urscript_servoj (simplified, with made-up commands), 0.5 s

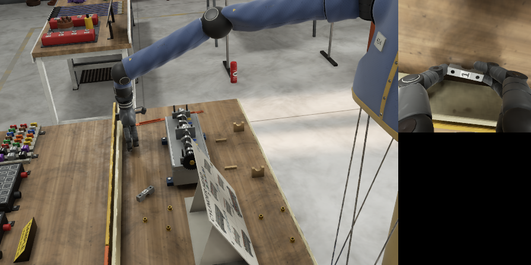R joints 79 32 -122 33 -59 25 5, 946 -606 24, 0 0 -100, -9 100 0, 62, tips 0 -46 176, 15 28 169, -15 49 172. Torso joints 891. Base. Camera 873 1090 1081, -12 -84 -52, -98 17 -5
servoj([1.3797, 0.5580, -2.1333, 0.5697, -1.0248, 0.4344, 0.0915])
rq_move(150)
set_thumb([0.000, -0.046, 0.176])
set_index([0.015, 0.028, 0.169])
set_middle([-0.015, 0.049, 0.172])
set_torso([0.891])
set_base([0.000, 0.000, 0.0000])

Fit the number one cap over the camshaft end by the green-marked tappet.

servoj([1.4968, 0.6415, -2.1300, 0.7747, -1.0766, 0.3421, 0.0426])
rq_move(173)
set_thumb([0.000, -0.033, 0.174])
set_index([0.015, 0.031, 0.170])
set_middle([-0.015, 0.027, 0.168])
set_base([0.000, 0.000, 0.0001])
